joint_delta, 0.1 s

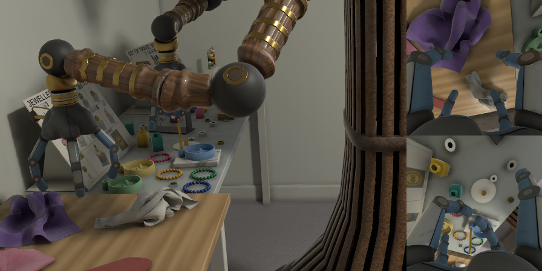R joints 41 72 -108 119 65 -83 -75, 523 -90 115, 0 0 -100, -92 38 0, 14, tips 0 -19 162, 122 0 175, 0 16 162, -121 0 174. L joints 67 50 -75 95 49 -104 130, 657 452 122, 0 0 -100, 38 -92 0, 137, tips 0 78 179, 78 0 179, 0 -78 179, -78 0 179. Torso joints 415. Base. Camera 173 1620 566, 14 -95 -29, -99 -12 -9

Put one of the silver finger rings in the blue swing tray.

R446471482510463495536486t500502498i501500499m500496498r500500500 L500500500500500500500501t500500500i500500500m500500500r500500500 B500500500
